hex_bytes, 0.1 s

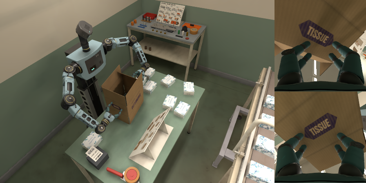R -246 1123 915, 45 0 89, -77 -50 39, 85, tips 19 -50 131, 19 51 131, -19 50 132, -19 -48 132. L -82 1124 1243, -45 0 -90, 78 50 -39, 55, tips 19 38 132, 19 -33 132, -19 -33 132, -19 32 132. Base. Camera 1338, -4 72 70, 100 6 0

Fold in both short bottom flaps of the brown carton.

7858497DB82086B74D3DC8008008008008008008008008008008008008027D27DD7ED87789B3DF800800800800800800800800800800800800800800800
